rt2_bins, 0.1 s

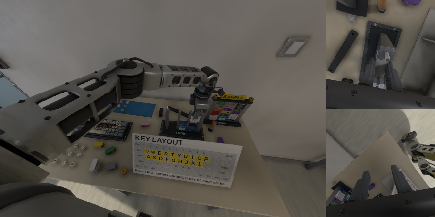R 300 -380 260, 0 0 -100, -94 35 0, 44. L 516 -48 146, -1 0 -100, -99 -11 1, 21. Base. Head 14 45. Camera 119 20 558, 69 18 -71, 25 -97 0

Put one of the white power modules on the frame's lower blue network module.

0 128 128 128 128 128 128 153 128 128 118 128 128 128 254 128 128 128 128 128
